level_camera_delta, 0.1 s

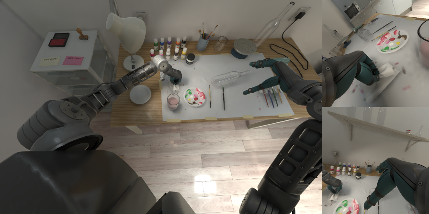R 350 351 257, -32 86 40, 28 -31 91, 96, tips 15 -12 123, 21 106 124, 4 106 125, -13 107 122. L 103 675 453, 0 100 0, -99 0 -11, 0, tips 15 -40 123, 21 -54 124, 4 -54 124, -13 -51 122. Base. Camera 699, 0 93 36, 100 0 0

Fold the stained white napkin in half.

L500500500500500500500t500498499i500502499m500500500r500499500 B500500500
